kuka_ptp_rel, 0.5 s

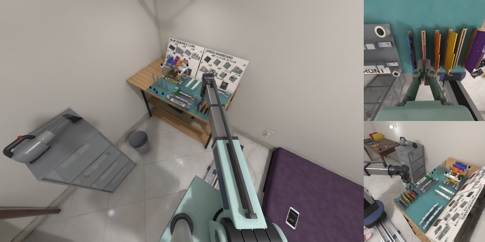R joints -35 88 174 157 0 -88 35, 698 455 87, 0 0 -100, 0 -100 0, 0. Torso joints 647. Base. Camera 15 210 826, 47 32 -82, 56 -83 0

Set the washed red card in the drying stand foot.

PTP_REL {A1 -4.76, A2 2.99, A3 25.7, A4 26.2, A5 -0.02, A6 -2.99, A7 4.77}
GRIP(0.0)
